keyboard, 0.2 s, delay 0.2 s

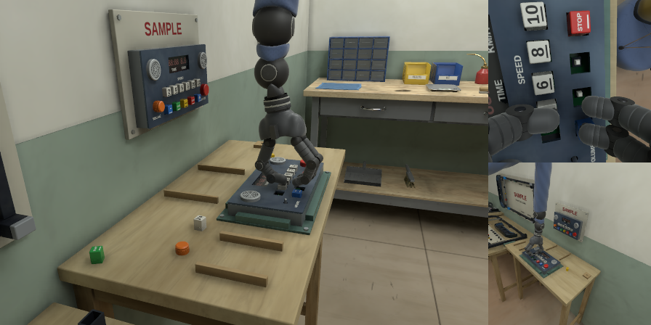R 106 348 808, 18 98 -10, 87 -21 -46, 20, tips 0 -21 157, 15 21 161, -15 21 160. Base. Camera 404, -1 34 94, 100 2 0

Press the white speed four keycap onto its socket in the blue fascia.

> f4 s1 z3 thumb 0 -1 1
